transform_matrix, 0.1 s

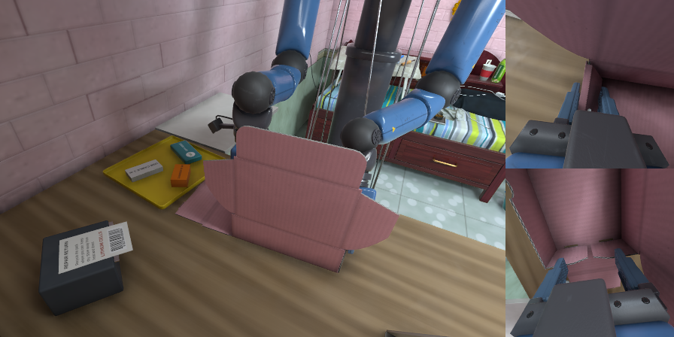R 518 -201 882, 2 -1 -100, 100 0 2, 81. L 557 20 840, 57 7 -82, -2 -100 -9, 33. Base. Camera 992 -30 1300, -77 -26 -58, -35 93 5
right matrix: 0.001 1.000 0.022 0.518 1.000 -0.001 -0.007 -0.201 -0.006 0.022 -1.000 0.882; gripper: 0.081
left matrix: 0.824 -0.016 0.566 0.557 -0.066 -0.995 0.068 0.020 0.562 -0.094 -0.822 0.840; gripper: 0.033
base: 0.000 0.000 0.000

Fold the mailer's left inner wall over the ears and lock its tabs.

right matrix: -0.003 1.000 0.001 0.519 1.000 0.003 -0.006 -0.202 -0.006 0.001 -1.000 0.868; gripper: 0.082
left matrix: 0.833 -0.011 0.553 0.558 -0.075 -0.993 0.093 0.023 0.549 -0.118 -0.828 0.836; gripper: 0.023
